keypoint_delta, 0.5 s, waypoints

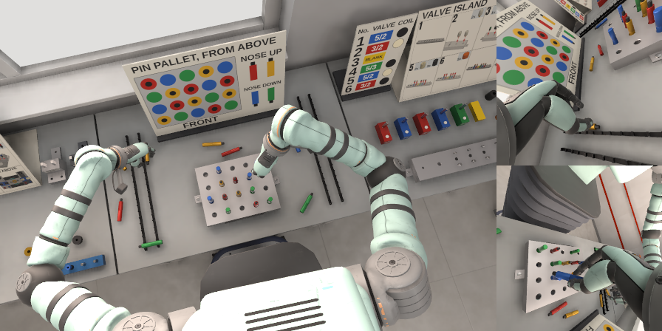R 38 916 242, -8 97 24, -58 16 -80, 2, tips 13 29 105, 13 50 105, 6 37 57. L -298 1013 287, 1 100 -1, -68 0 -73, 14, tips 12 -21 104, 13 -58 105, 5 -37 62. Base. Camera 1088, 0 97 26, 100 0 0

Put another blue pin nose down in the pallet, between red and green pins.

R520576414357447496379448497t501508498i501492498m500500499 L414523507495499497501500504t500501500i500500500m500501500 B500500500
